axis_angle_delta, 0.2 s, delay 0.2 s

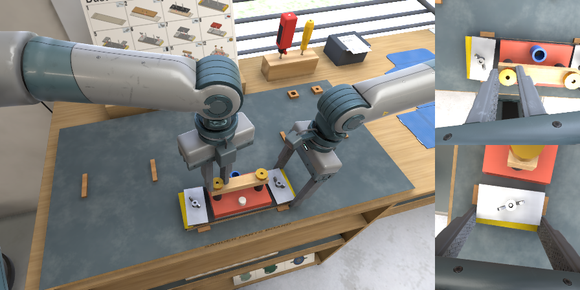R 434 -136 36, -1 21 -98, 100 1 -1, 94. L 439 50 129, 0 0 -100, 21 -98 0, 26. Base. Camera 161 124 632, 59 -16 -79, -26 -96 0

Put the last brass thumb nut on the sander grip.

right position: 0.1 0.0 0.0; rotation: -0.25 -0.78 0.58 0.1; gripper: 8.2
left position: 0.0 -0.3 -0.2; rotation: 0.00 0.00 -1.00 60.7; gripper: 1.5
base: 0.0 0.0 0.0
